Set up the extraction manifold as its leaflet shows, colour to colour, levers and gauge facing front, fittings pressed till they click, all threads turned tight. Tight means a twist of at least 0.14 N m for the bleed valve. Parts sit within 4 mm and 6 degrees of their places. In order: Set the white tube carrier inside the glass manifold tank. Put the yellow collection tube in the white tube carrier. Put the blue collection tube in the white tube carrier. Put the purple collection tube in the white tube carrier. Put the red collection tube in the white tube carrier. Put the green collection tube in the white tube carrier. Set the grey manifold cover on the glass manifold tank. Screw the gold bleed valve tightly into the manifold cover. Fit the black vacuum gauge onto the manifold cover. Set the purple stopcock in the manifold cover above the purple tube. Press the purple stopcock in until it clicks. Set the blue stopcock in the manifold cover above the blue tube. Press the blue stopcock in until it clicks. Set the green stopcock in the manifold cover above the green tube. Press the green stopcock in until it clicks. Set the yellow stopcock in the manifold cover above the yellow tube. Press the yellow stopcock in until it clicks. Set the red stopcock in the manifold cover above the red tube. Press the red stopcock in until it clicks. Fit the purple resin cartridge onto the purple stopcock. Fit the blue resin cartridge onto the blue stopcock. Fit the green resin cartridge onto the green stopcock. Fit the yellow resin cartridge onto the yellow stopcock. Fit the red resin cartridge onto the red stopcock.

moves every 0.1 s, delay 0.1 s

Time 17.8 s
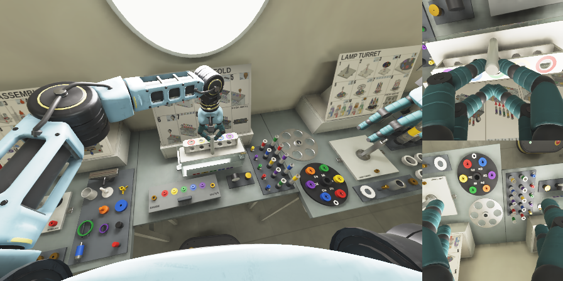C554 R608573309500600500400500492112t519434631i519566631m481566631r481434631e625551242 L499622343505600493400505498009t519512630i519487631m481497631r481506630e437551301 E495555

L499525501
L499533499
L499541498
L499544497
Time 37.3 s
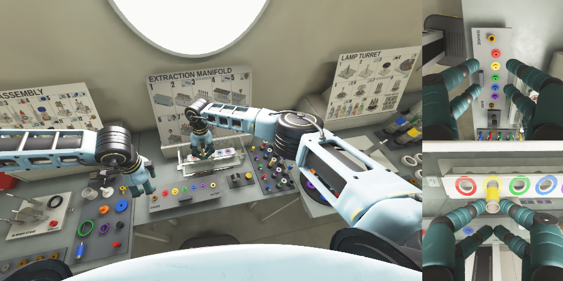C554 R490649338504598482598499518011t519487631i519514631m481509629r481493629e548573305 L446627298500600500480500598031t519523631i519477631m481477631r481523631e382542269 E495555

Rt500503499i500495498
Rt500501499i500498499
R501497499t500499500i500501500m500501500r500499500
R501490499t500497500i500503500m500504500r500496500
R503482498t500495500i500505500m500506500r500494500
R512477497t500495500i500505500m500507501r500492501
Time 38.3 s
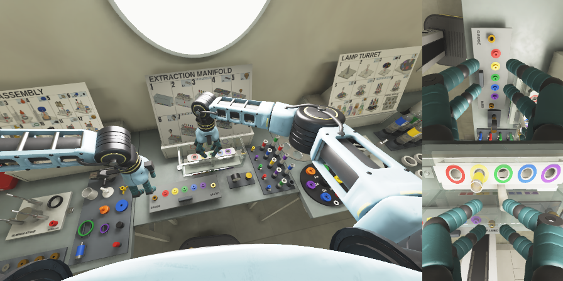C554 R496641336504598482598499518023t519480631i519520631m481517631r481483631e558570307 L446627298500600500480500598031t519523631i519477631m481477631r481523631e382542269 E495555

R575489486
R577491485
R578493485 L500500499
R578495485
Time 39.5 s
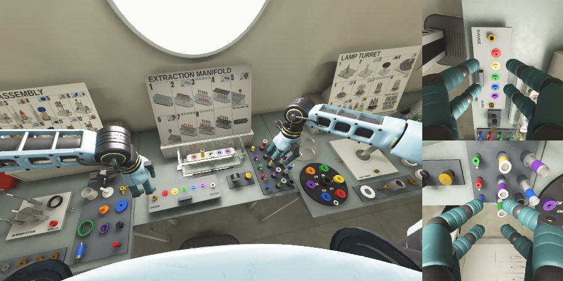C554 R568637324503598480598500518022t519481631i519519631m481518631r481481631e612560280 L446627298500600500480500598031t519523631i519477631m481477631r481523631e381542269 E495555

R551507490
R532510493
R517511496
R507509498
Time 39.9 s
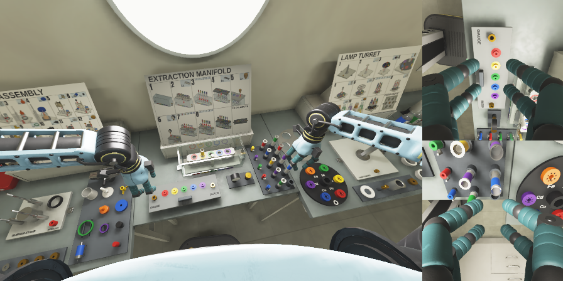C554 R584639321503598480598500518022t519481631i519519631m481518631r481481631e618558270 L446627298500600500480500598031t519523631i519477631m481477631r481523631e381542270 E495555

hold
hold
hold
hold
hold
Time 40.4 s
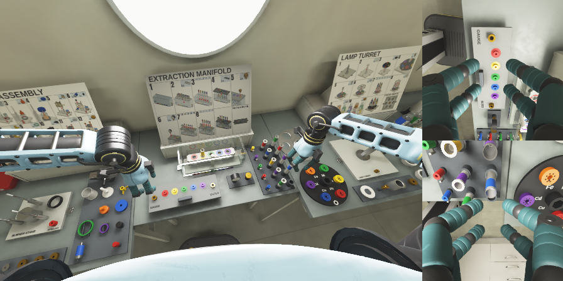C554 R585641321504598480598500518022t519481631i519519631m481518631r481481631e618558270 L446627298500600500480500598031t519523631i519477631m481477631r481523631e381542269 E495555

hold
R498499499
R497499499
hold
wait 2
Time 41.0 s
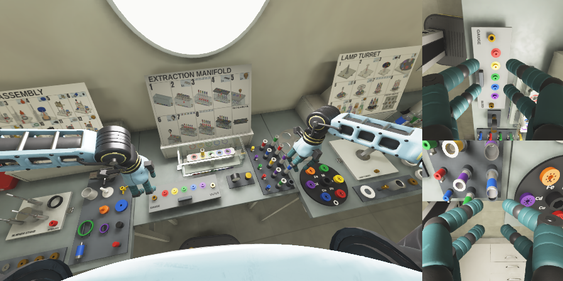C554 R585641321504598480598500518022t519481631i519519631m481518631r481481631e618558270 L446627298500600500480500598031t519523631i519477631m481477631r481523631e381542269 E495555

hold
R500510499
R500519499e496504507
R500525498499500500500e494506510
R500523499
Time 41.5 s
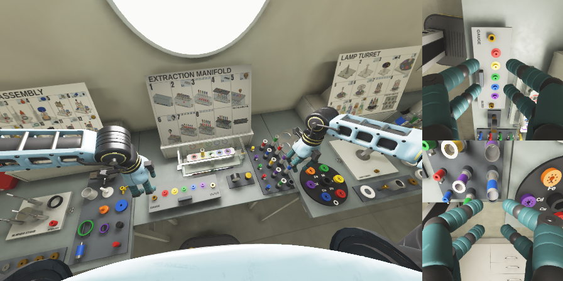C554 R584644321504598480598500518022t519481631i519519631m481518631r481481631e618559271 L446627298500600500480500598031t519523631i519477631m481477631r481523631e381542270 E495555

R500516499
hold
hold
hold
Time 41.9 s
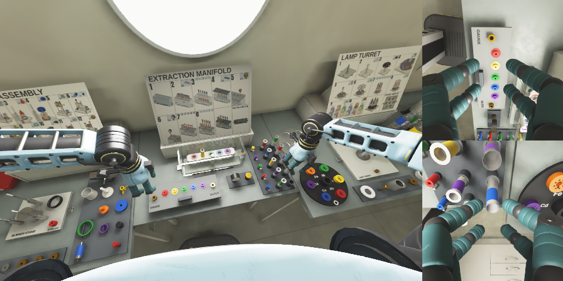C554 R584650321504598479598500518022t519481631i519519631m481518631r481481631e616560273 L446626298500600500480500598031t519523631i519477631m481477631r481523631e381542269 E495555

hold
Rt500506500i500494500m500495500r500505500
R499499499
R499499498t500506500i500494500m500495500
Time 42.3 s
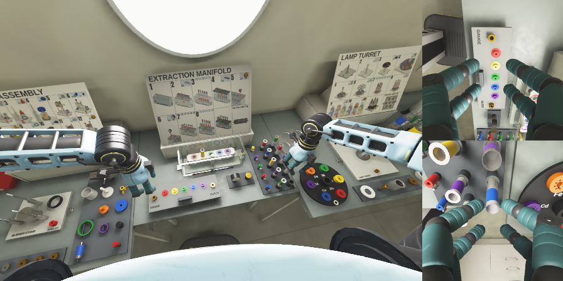C554 R585650321504598479598500518016t519484632i519517631m481516631r481483631e616560273 L446626298500600500480500598031t519523631i519477631m481477631r481523631e381542269 E495555

Rt500502499i500498499m500499500r500501500
Rt500504498i500493497m500495498r500504498
Rt500506497i500490496m500493497r500507497
hold
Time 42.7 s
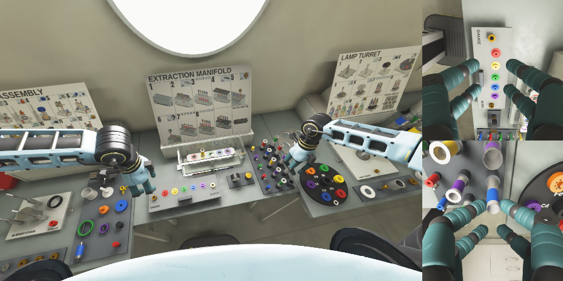C554 R584650321504598479598500518013t519486631i519515631m481513631r481486631e616560273 L446626298500600500480500598031t519523631i519477631m481477631r481523631e381542269 E495555

Rm500495498
hold
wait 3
R499491499
R499481499
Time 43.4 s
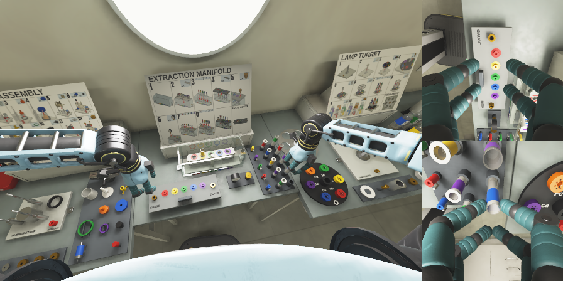C554 R584650320504598479598500518011t519487631i519515631m481507628r481492628e616560273 L446626298500600500480500598031t519523631i519477631m481477631r481523631e381542269 E495555

R498467500
R494457500
R484452504
R472452506
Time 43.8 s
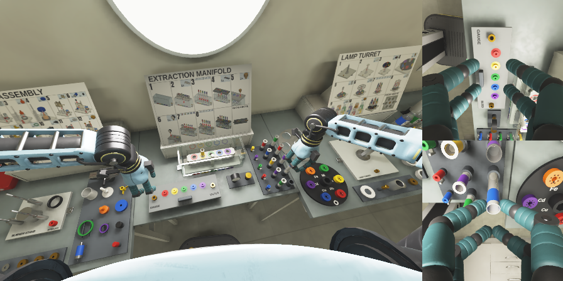C554 R584642321504598480598500518011t519487631i519515631m481507628r481492628e618558271 L446626298500600500480500598031t519523631i519477631m481477631r481523631e381542269 E495555

R458456511
R446461514
R437467516
R432472518e468500544
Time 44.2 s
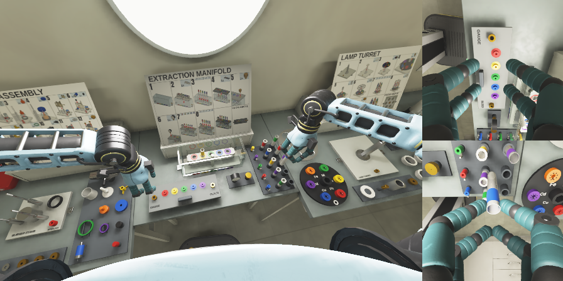C554 R573628324504598480598500518011t519487631i519515631m481507628r481492628e616556276 L446626298500600500480500598031t519523631i519477631m481477631r481523631e381542270 E495555

R429478518e461499547
R428482518
R427486518
R427489518
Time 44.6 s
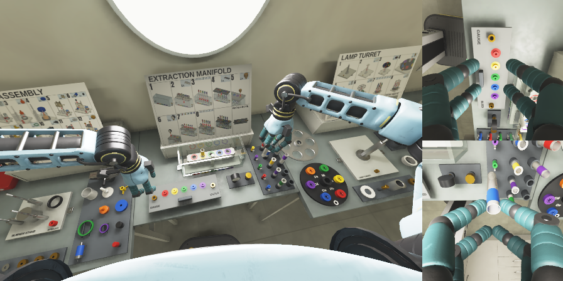C554 R552620330504598479598500518011t519487631i519515631m481507628r481492628e605556289 L446627298500600500480500598031t519523631i519477631m481477631r481523631e382542269 E495555

R426493519
R427497518
R429502518
R435507516
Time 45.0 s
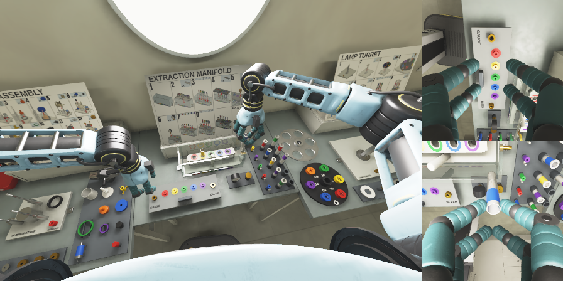C554 R532618336504598479598500518011t519487631i519515631m481507628r481492628e588557302 L446626298500600500480500598031t519523631i519477631m481477631r481523631e382542269 E495555

R449514512
R466521508
R482530504
R493537501
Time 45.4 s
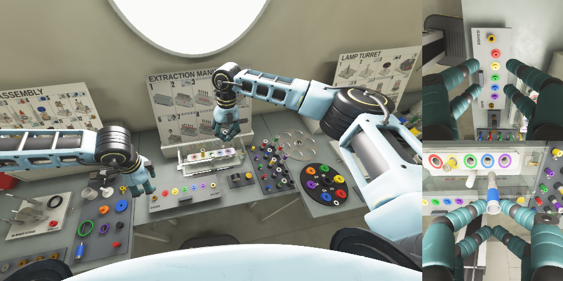C554 R512621341504598478598500518011t519487631i519515631m481507628r481492628e571559307 L446627298500600500480500598031t519523631i519477631m481477631r481523631e382542269 E495555

R499534500
R501527499
R501516499
hold
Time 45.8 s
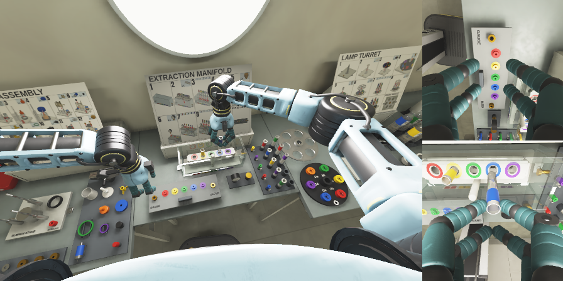C554 R510631342504598479598500518011t519487631i519515631m481507628r481492628e567564307 L446626298500600500480500598031t519523631i519477631m481477631r481523631e382542269 E495555

R501502499501500500500
hold
hold
hold
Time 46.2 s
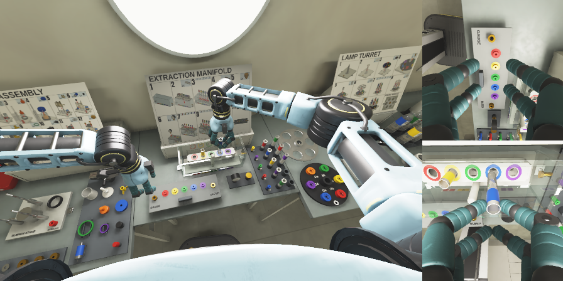C554 R510633342504598479598500518011t519487631i519515631m481507628r481492628e567565307 L446627298500600500480500598031t519523631i519477631m481477631r481523631e382542269 E495555

hold
R502500499
Rt500505499i500490496
R502500498
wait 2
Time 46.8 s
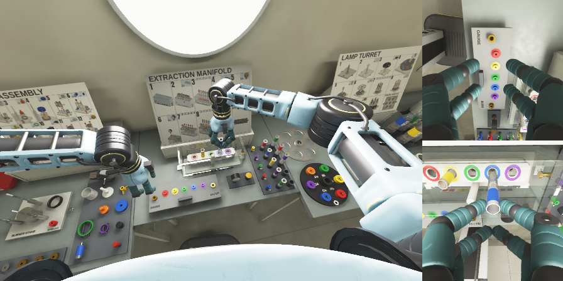C554 R510634342504598480598500518011t519487631i519514631m481507628r481492628e568565307 L446627298500600500480500598031t519523631i519477631m481477631r481523631e382542269 E495555

hold
R501504499500500502500
R501510499500500503500
R501517498
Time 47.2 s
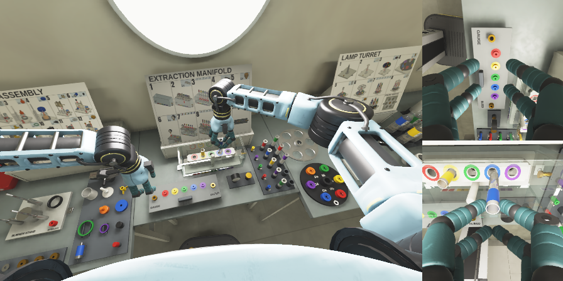C554 R510634342504598480598500518011t519487631i519514631m481507628r481492628e568565307 L446627298500600500480500598031t519523631i519477631m481477631r481523631e382542269 E495555

R501522498
R501528499
R501532499
R500529499
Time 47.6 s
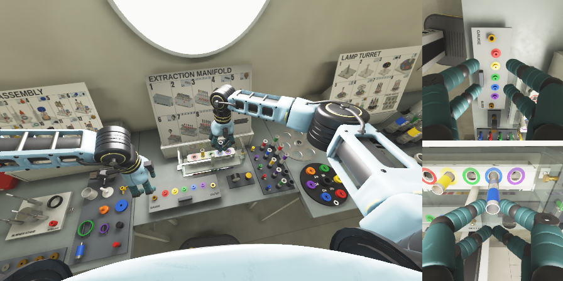C554 R510640342502598479598502518011t519487631i519514631m481507628r481492628e567568306 L446626298500600500480500598031t519523631i519477631m481477631r481523631e382542269 E495555

R501522499
R500513499
hold
hold
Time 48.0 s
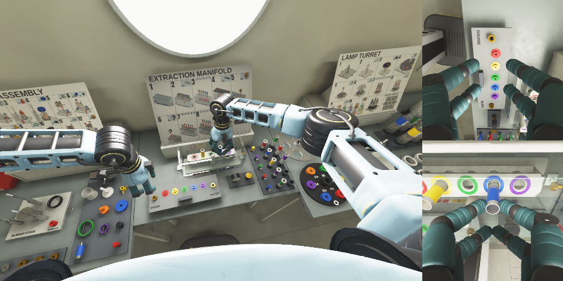C554 R510648342502598479598502518011t519487631i519514631m481507628r481492628e565571305 L446627298500600500480500598031t519523631i519477631m481477631r481523631e382542269 E495555

hold
hold
Rt500505498i500493498
R501497499t500502499i500498499m500499500
R501490499t500499500i500501500m500501500r500499500
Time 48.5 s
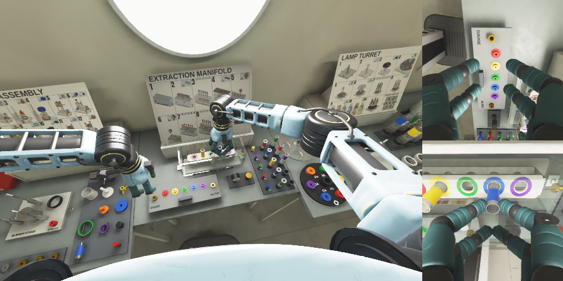C554 R510649342502598479598502518011t519487631i519514631m481507628r481492628e565572305 L446627298500600500480500598031t519523631i519477631m481477631r481523631e382542269 E495555

R503483499t500496500i500503500m500504500r500497500
R509478498t500495500i500504500m500506500r500495500
R518477496501500501500
R535478494503500501500t500497500i500501500m500506501r500495501
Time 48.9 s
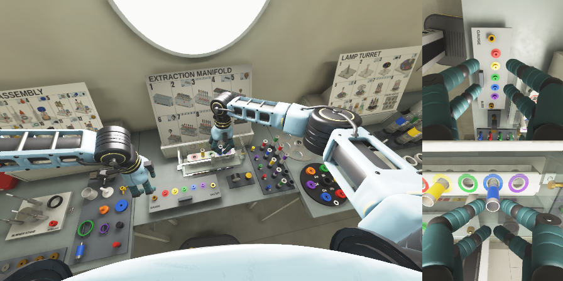C554 R511645342502598480598502518018t519483631i519517631m481510628r481490628e567570306 L446627298500600500480500598031t519523631i519477631m481477631r481523631e382542269 E495555

R549482492504500501500t500499500m500506502r500495502
R561485491505500500500m500505502r500495502
R567489491505500500500m500504502r500496502
R570492490505500500500
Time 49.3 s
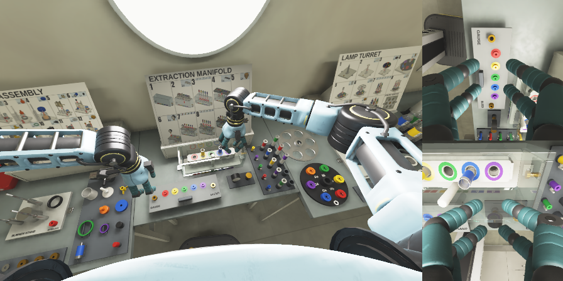C554 R521639340501599483598503518022t519481631i519519631m481515630r481485629e582566303 L446627298500600500480500598031t519523631i519477631m481477631r481523631e382542269 E495555

R571495490505500500500
R571496490505500500500m500501500
R571498489505500500500r500499500
R570500489505500500500i500501500
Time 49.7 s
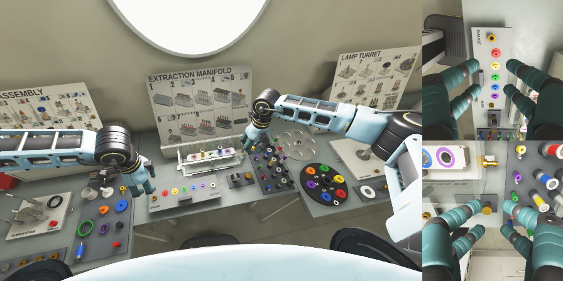C554 R544637337500599490598502518021t519481631i519518631m481518631r481482631e600563293 L446627298500600500480500598031t519523631i519477631m481477631r481523631e381542269 E495555

R570501489505500500500
R569503490505500500500
R566505491505500500500
R555508492504500499500
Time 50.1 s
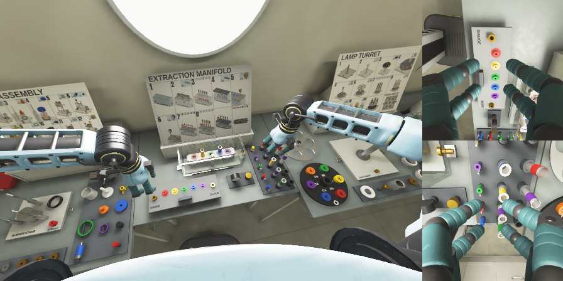C554 R566637335500600496598501518022t519481631i519519631m481519631r481481631e612560280 L446626298500600500480500598031t519523631i519477631m481477631r481523631e381542269 E495555

R542509494503500499500
R526511496
R513511497
R505508498
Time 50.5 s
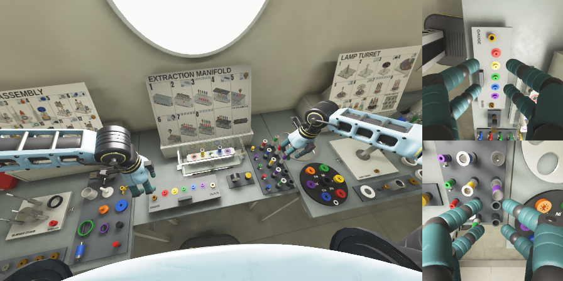C554 R581640333500600499598500519022t519481631i519519631m481519631r481481631e618558271 L446626298500600500480500598031t519523631i519477631m481477631r481523631e381542270 E495555

hold
hold
hold
hold
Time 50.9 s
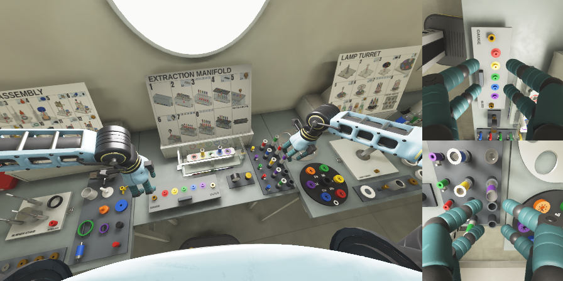C554 R583642332500600500598500519022t519481631i519519631m481519631r481481631e618558271 L446626298500600500480500598031t519523631i519477631m481477631r481523631e381542269 E495555

hold
R499500499
R498500500
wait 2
R499499499
hold
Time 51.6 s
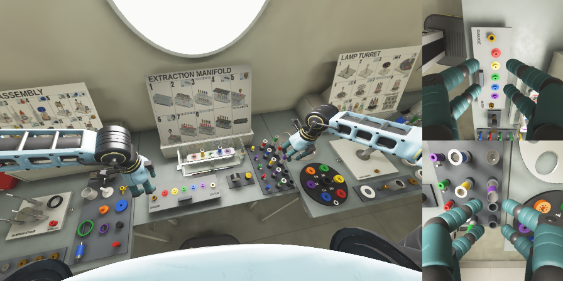C554 R582642333500600500598500519022t519481631i519519631m481519631r481481631e618558271 L446626298500600500480500598031t519523631i519477631m481477631r481523631e381542269 E495555

hold
R500509499
R500518499e496503507
R500524499
R500523499501500500500
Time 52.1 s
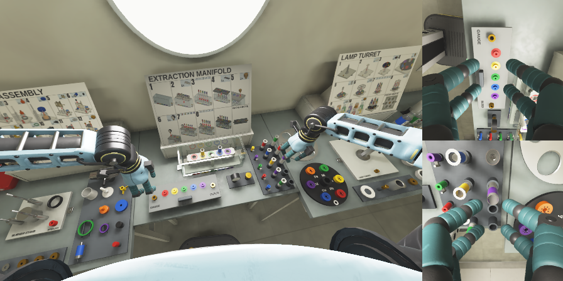C554 R582646333500600499598500518022t519481631i519519631m481519631r481481631e617559272 L446626298500600500480500598031t519523631i519477631m481477631r481523631e381542269 E495555

R500516499
hold
hold
hold
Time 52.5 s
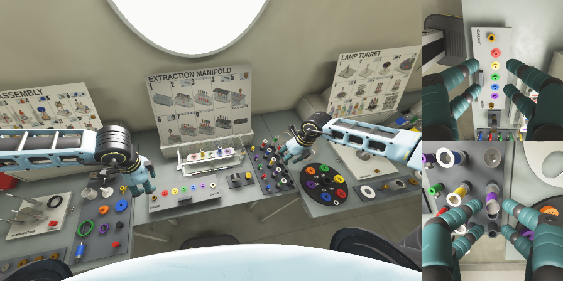C554 R582651333500600500598500518022t519481631i519519631m481519631r481481631e616560273 L446626298500600500480500598031t519523631i519477631m481477631r481523631e381542269 E495555

hold
Rt500506500i500495500m500496500r500505500
hold
Rt500506500i500495500m500496500
Rt500504500i500495500m500496500r500504500
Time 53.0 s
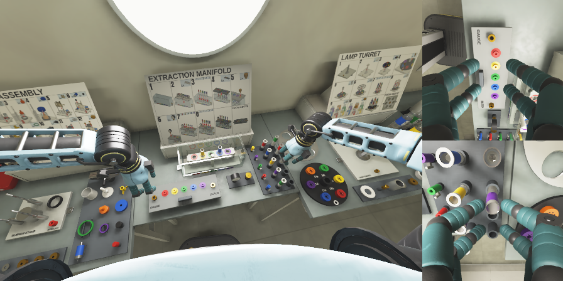C554 R582651333500600500598500518015t519485631i519516631m481516631r481484631e616560273 L446626298500600500480500598031t519523631i519477631m481477631r481523631e381542269 E495555

Rt500503499i500496499m500497499r500503499
Rt500506497i500491496m500493497r500507497
hold
Rt500507497i500490496m500494498r500506498
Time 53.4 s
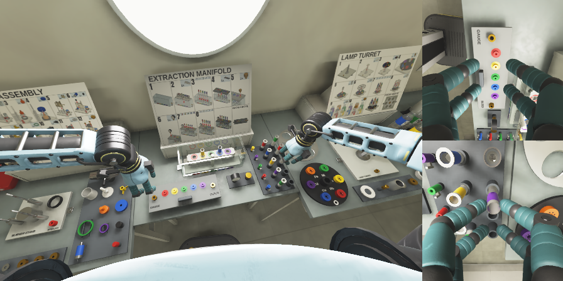C554 R582651333500600500598500518012t519487631i519515632m481512630r481488630e616560273 L446626298500600500480500598031t519523631i519477631m481477631r481523631e381542269 E495555

hold
Rt500506498
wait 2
R500490499
R499480499
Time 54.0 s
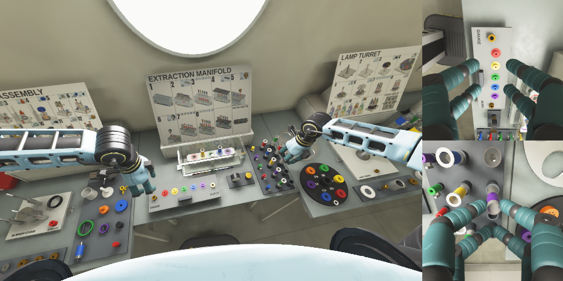C554 R582651333500600500598500518011t519487631i519515631m481507628r481493629e616560273 L446626298500600500480500598031t519523631i519477631m481477631r481523631e381542269 E495555

R498466499
R495456499
R485450501
R474450503
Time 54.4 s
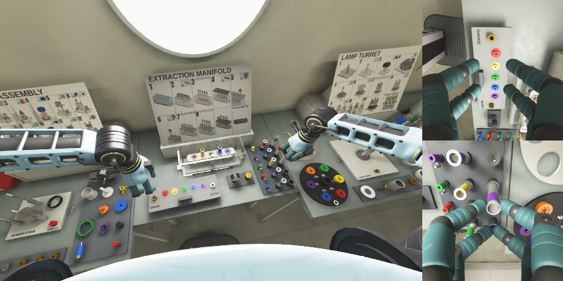C554 R582643333500600501598500518011t519487631i519515631m481507628r481493629e618558271 L446626298500600500480500598031t519523631i519477631m481477631r481523631e381542269 E495555

R459454506
R447459508
R438465509
R432471510e471498542
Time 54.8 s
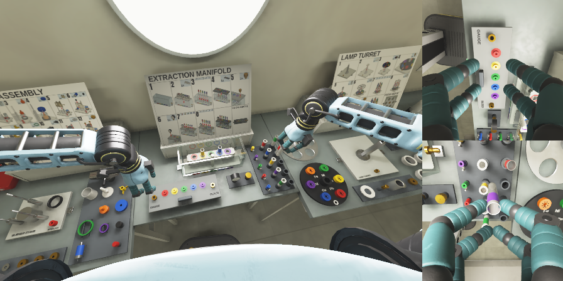C554 R571628335500600501598500518011t519487631i519515631m481507628r481493629e616556275 L446626298500600500480500598031t519523631i519477631m481477631r481523631e381542270 E495555

R429477510
R427482510
R426488510
R426493510
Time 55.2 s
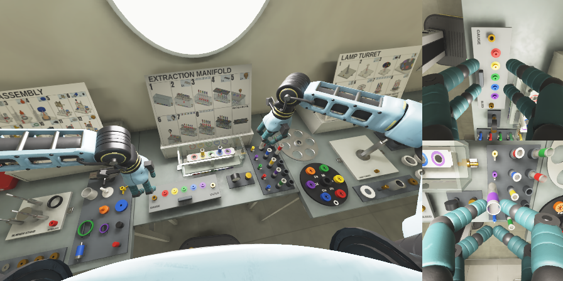C554 R550620338501600500598499518011t519487631i519515631m481507628r481493629e607556288 L446627298500600500480500598031t519523631i519477631m481477631r481523631e382542269 E495555

R429500510
R435506509
R451514506
R467521503
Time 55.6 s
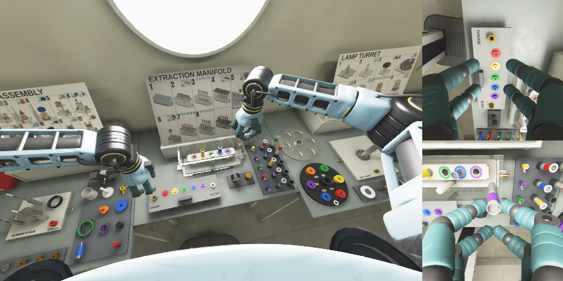C554 R531619342501600500598499518011t519487631i519515631m481507628r481493629e592557300 L446627298500600500480500598031t519523631i519477631m481477631r481523631e382542269 E495555

R484530501
R493536500
R499534499
R500526499
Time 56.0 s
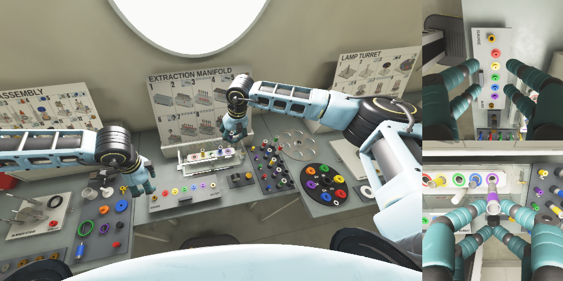C554 R520627343501600500598499518011t519487631i519515631m481507628r481493629e584561303 L446627298500600500480500598031t519523631i519477631m481477631r481523631e382542269 E495555

R501515499
hold
hold
hold
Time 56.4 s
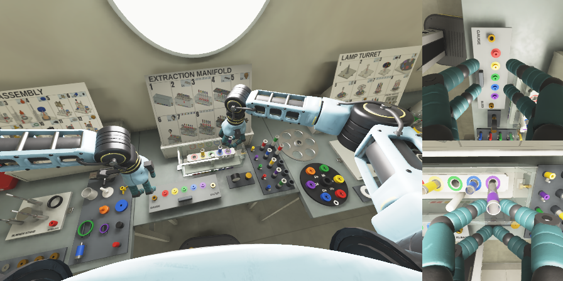C554 R520634343500600500598500518011t519487631i519515631m481507628r481493629e583564303 L446627298500600500480500598031t519523631i519477631m481477631r481523631e382542269 E495555

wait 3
R501500499
hold
hold
R501505499500500499500
R500510499
R500517499501500498500
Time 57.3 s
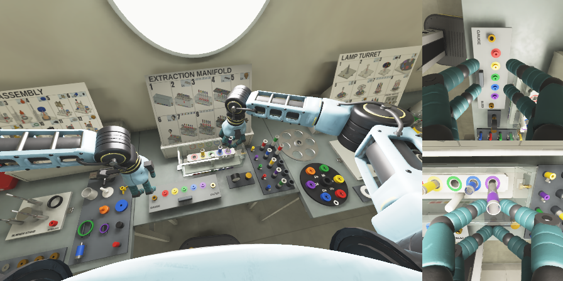C554 R520635343500600500598500518011t519487631i519515631m481507628r481493629e583564303 L446627298500600500480500598031t519523631i519477631m481477631r481523631e382542269 E495555

R499522499
R500528499
R500533499
R501530499
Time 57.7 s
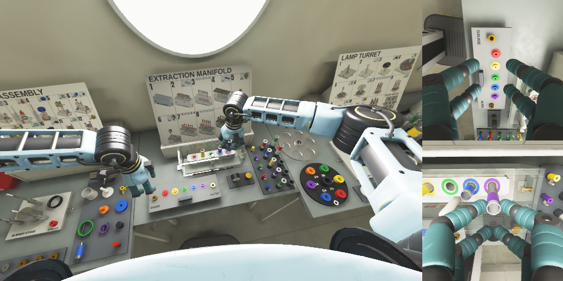C554 R520641343502600501598498518011t519487631i519515631m481507628r481493629e581567303 L446627298500600500480500598031t519523631i519477631m481477631r481523631e382542269 E495555

R500523499
R501514499
hold
hold
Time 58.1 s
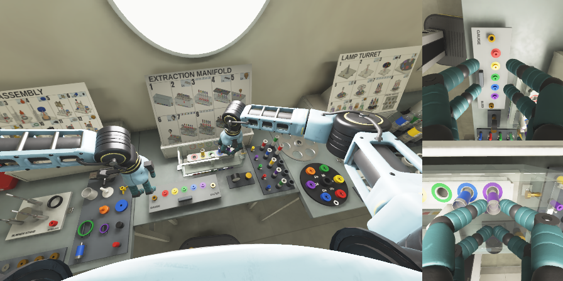C554 R520649343502600501598498518011t519487631i519515631m481507628r481493629e579570302 L446627298500600500480500598031t519523631i519477631m481477631r481523631e382542269 E495555

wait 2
R500499499t500503500i500495499m500499500r500501500
R500497499t500499500i500501500m500501500r500501500
R500489499t500498500i500502500m500502500r500498500
R501480499t500496500i500504500m500504500r500495500
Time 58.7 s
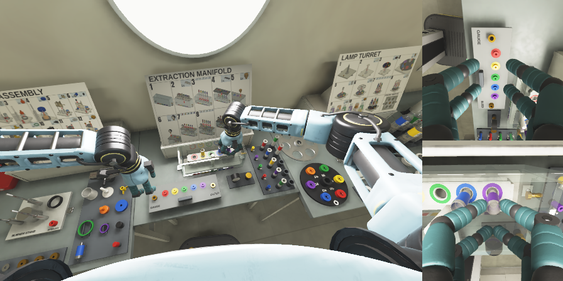C554 R520650343502600501598498518013t519487631i519516631m481508629r481493629e579571302 L446627298500600500480500598031t519523631i519477631m481477631r481523631e382542269 E495555

R503474499t500496500i500504500m500504500
R508473499i500502500m500505501r500494501e510485501
R520477500t500498500m500506502r500494502
R536482500m500506502r500494502
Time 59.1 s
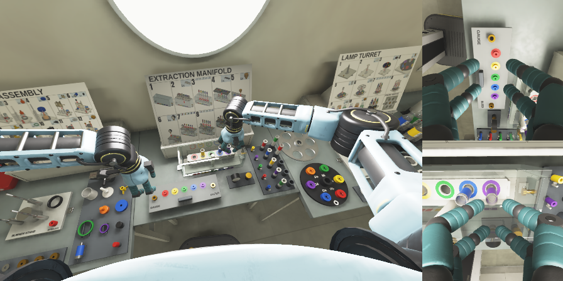C554 R520643343502600501598498518021t519482631i519520631m481512629r481488629e581568303 L446627298500600500480500598031t519523631i519477631m481477631r481523631e382542269 E495555

R552487500499500501500 L501499499
R564491500m500503501r500497501
R571493501
R574495501m500502500r500498500
